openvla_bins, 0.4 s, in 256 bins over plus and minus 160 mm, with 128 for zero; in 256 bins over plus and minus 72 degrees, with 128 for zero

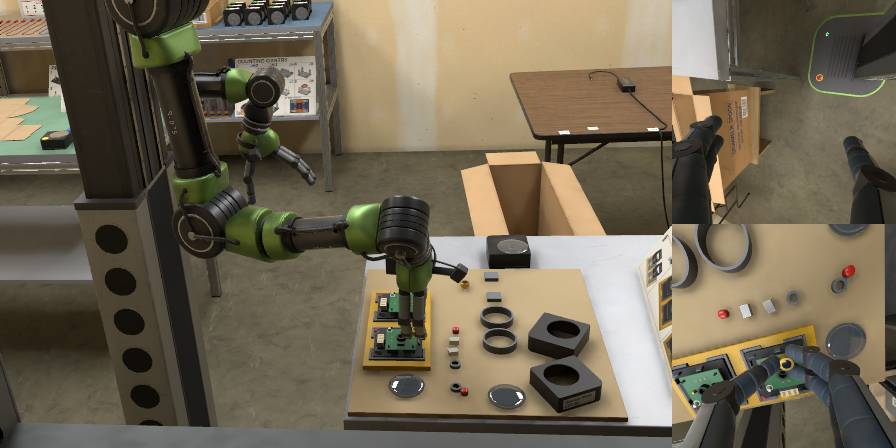R 134 171 1341, 7 89 45, -26 45 -85, 5, tips 0 -12 145, 12 10 147, -12 11 147. L -124 -81 1803, 39 84 38, -91 31 27, 126, tips 0 75 145, 12 -74 147, -12 -74 147. Base. Camera 1762, -6 -89 -45

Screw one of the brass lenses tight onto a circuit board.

117 127 134 126 120 124 0 128 128 128 128 128 128 128 128 128 128 128 128 128 128 128 255 128 128 128 128 128 128 128 128 128 128 128 128
